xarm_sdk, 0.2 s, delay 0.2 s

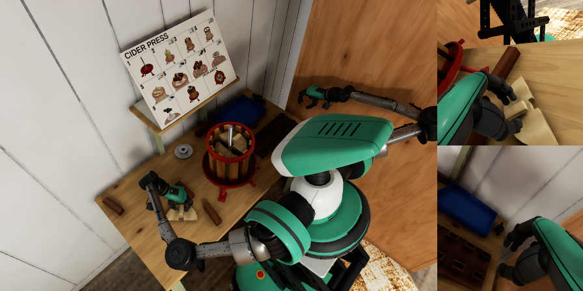R 383 -465 218, 28 -2 -96, 96 -2 28, 28, tips 15 25 124, 24 68 125, 6 68 125, -10 40 66, -22 39 59. L 481 286 44, -6 6 -100, 72 70 0, 31, tips 15 -24 124, 23 -70 125, 6 -70 125, -10 -41 66, -21 -39 60. Base. Camera 2 517 1168, 43 -42 -80, -72 -70 -1
right.set_servo_cartesian([383.3, -464.7, 217.7, 163.5, 0.6, 88.5])
right.set_gripper_position(244)
right.move_thumb(14.9, 25.4, 124.4)
right.move_index(23.8, 67.9, 125.0)
right.move_middle(6.2, 68.2, 125.3)
right.move_ring(-9.9, 40.1, 65.9)
right.move_little(-21.6, 39.4, 59.0)
left.set_servo_cartesian([480.6, 286.2, 44.4, 179.9, -4.8, 134.2])
left.set_gripper_position(274)
left.move_thumb(15.0, -23.9, 124.4)
left.move_index(23.5, -69.7, 125.1)
left.move_middle(5.8, -70.0, 124.8)
left.move_ring(-10.1, -40.5, 65.9)
left.move_little(-21.5, -38.6, 59.8)
base.move(0.0, 0.0, 0.0)

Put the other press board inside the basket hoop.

right.set_servo_cartesian([383.3, -464.6, 217.3, 163.5, 0.6, 88.5])
right.set_gripper_position(246)
right.move_thumb(15.0, 24.9, 124.4)
right.move_index(23.7, 67.9, 124.9)
right.move_middle(6.1, 67.5, 125.1)
right.move_ring(-10.0, 40.0, 65.9)
right.move_little(-21.3, 39.4, 58.4)
left.set_servo_cartesian([479.9, 285.4, 32.1, 180.4, -4.8, 134.1])
left.set_gripper_position(270)
left.move_thumb(15.1, -25.0, 124.4)
left.move_index(23.5, -68.8, 125.1)
left.move_middle(6.8, -69.3, 125.5)
left.move_ring(-10.2, -40.6, 65.3)
left.move_little(-21.2, -38.6, 59.9)
